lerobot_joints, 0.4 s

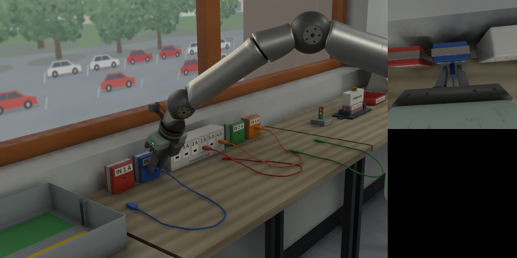R joints -37 62 -3 62 -27 33 56, 702 385 801, 50 0 -86, -1 -100 0, 23. Torso joints 473. Base. Camera -221 1237 1255, 65 -71 -27, -75 -66 -4
{"j1.pos": -36.8, "j2.pos": 62.3, "j3.pos": -3.3, "j4.pos": 62.4, "j5.pos": -26.7, "j6.pos": 33.3, "j7.pos": 55.9, "grip.pos": 21, "t1.pos": 472.7, "forward.pos": 0.0, "left.pos": 0.0, "turn_left.pos": 0.0}

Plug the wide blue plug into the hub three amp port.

{"j1.pos": -37.5, "j2.pos": 60.6, "j3.pos": -3.5, "j4.pos": 63.1, "j5.pos": -26.5, "j6.pos": 34.4, "j7.pos": 56.2, "grip.pos": 21, "t1.pos": 472.8, "forward.pos": 0.0, "left.pos": 0.1, "turn_left.pos": 0.0}
